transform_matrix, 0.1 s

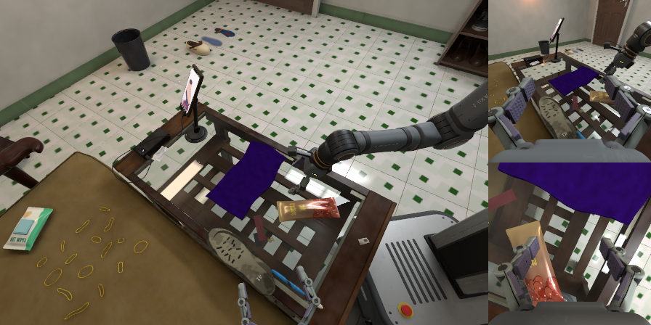R 458 -299 81, 40 -17 -90, -37 -93 1, 95. L 607 9 257, 10 -99 -7, -99 -10 4, 106. Camera 640 84 773, -3 -57 -82, -99 14 -6
right matrix: 0.839 -0.368 0.401 0.458 -0.328 -0.930 -0.167 -0.299 0.435 0.009 -0.901 0.081; gripper: 0.095
left matrix: 0.044 -0.994 0.102 0.607 -0.065 -0.105 -0.992 0.009 0.997 0.037 -0.070 0.257; gripper: 0.106

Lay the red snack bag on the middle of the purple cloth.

right matrix: 0.893 -0.149 0.424 0.432 -0.134 -0.989 -0.066 -0.234 0.429 0.002 -0.903 0.087; gripper: 0.105
left matrix: 0.043 -0.994 0.103 0.607 -0.066 -0.106 -0.992 0.009 0.997 0.036 -0.070 0.257
